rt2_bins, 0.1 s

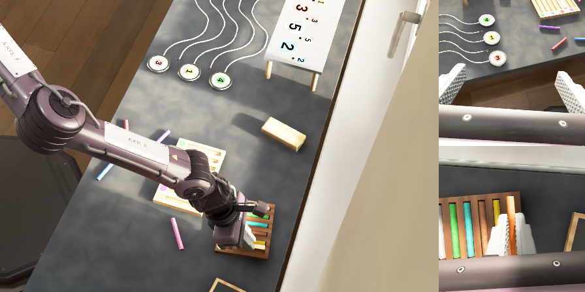R 468 -659 797, 36 -26 -89, -59 -81 0, 8. L 401 51 990, 34 -71 -62, -90 -43 -1, 110. Camera 86 -1178 2135, 27 48 -83, 89 -45 3

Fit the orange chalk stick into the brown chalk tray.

0 128 128 121 128 128 128 238 128 128 128 128 128 128 0
